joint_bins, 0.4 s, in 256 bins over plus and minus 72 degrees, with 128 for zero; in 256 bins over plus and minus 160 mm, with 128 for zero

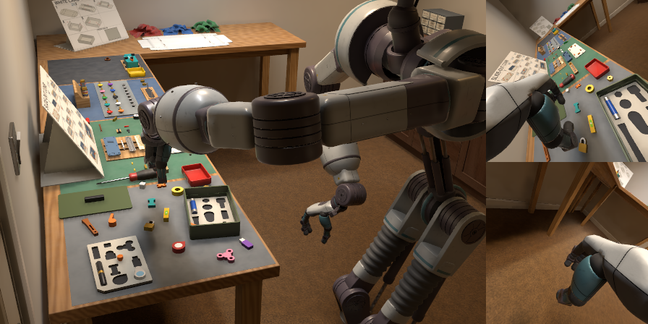R joints 11 63 -86 110 -23 -82 160, 74 -415 515, 0 -1 -100, 50 -86 1, 60, tips 21 18 153, 30 98 155, 6 98 154. L joints 113 21 -106 93 100 -39 -20, 688 -153 983, 7 3 -100, -9 100 2, 28, tips 24 -24 133, 25 -92 135, 8 -54 93. Torso joints 502. Base. Camera 806 1131 1676, -24 -86 -45, -97 26 2

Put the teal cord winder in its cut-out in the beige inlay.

128 128 128 128 128 128 128 129 128 128 128 128 128 128 128 128 128 112 113 135 102 143 119 95 61 128 128 128 128 128 128 128 128 128 129 128 128 128
